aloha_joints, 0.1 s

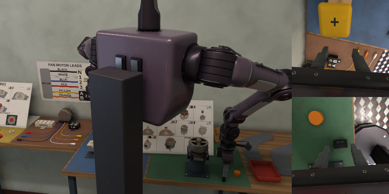R joints 73 30 -124 84 -46 -10 28, 424 -172 852, 0 0 -100, -90 -44 0, 47. L joints 79 61 -124 33 -58 32 19, 421 682 989, 0 -1 -100, -80 -59 0, 54. Torso joints 922. Base. Camera -642 -502 1606, 75 56 -35, 60 -80 0
[1.383, 1.063, -2.167, 0.570, -1.013, 0.562, 0.337, 0.49, 1.276, 0.521, -2.166, 1.465, -0.801, -0.182, 0.492, 0.43, 0.922, 0.000, 0.000, 0.000]

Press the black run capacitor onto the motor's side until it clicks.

[1.383, 1.062, -2.168, 0.569, -1.013, 0.562, 0.337, 0.49, 1.256, 0.508, -2.168, 1.434, -0.786, -0.179, 0.481, 0.43, 0.922, 0.000, 0.000, 0.000]
